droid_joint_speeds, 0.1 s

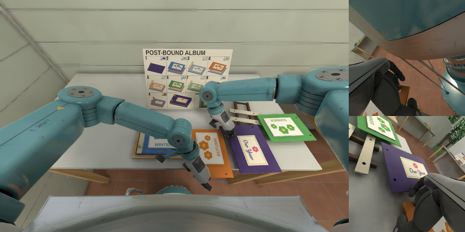R joints 91 27 -112 91 97 -100 -160, 404 -218 862, 0 0 -100, -72 -70 0, 29, tips 16 16 107, 16 77 108, 6 44 74. L joints 79 7 -105 109 90 -49 -40, 211 -79 861, 0 0 -100, 72 70 0, 29, tips 16 -16 107, 16 -77 108, 6 -44 74. Torso joints 317. Base. Head 0 54. Camera 138 0 1362, 58 0 -81, 0 -100 0

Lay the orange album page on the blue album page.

[-0.02, -0.03, 0.02, 0.11, 0.02, 0.01, 0.15, 0.74, 0.014, 0.042, -0.009, 0.011, -0.056, 0.008, 0.000, 0.000, 0.000, 0.00, -0.06, 0.05, -0.12, 0.04, -0.01, 0.01, 0.75, 0.009, -0.064, 0.002, 0.012, 0.061, 0.000, 0.000, 0.000, 0.000, 0.000, 0.000, 0.000, 0.00, 0.00, 0.00]
